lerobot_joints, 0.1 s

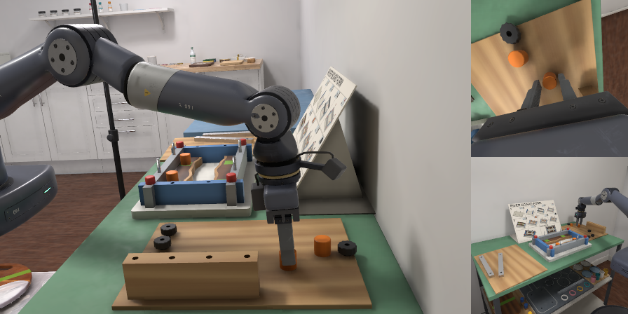R joints 15 80 21 1 75 -16, 730 -175 39, 7 0 -100, 2 -100 0, 37. Torso joints 509. Base. Camera 736 -790 379, -12 95 -28, 99 11 -7
{"j1.pos": 15.0, "j2.pos": 79.8, "j3.pos": 21.4, "j4.pos": 1.1, "j5.pos": 75.0, "j6.pos": -16.3, "grip.pos": 34, "t1.pos": 508.6, "forward.pos": 0.0, "left.pos": 0.0, "turn_left.pos": 0.0}

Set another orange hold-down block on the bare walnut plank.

{"j1.pos": 15.0, "j2.pos": 80.3, "j3.pos": 21.7, "j4.pos": 1.1, "j5.pos": 74.1, "j6.pos": -16.3, "grip.pos": 34, "t1.pos": 508.6, "forward.pos": 0.0, "left.pos": 0.2, "turn_left.pos": 0.0}
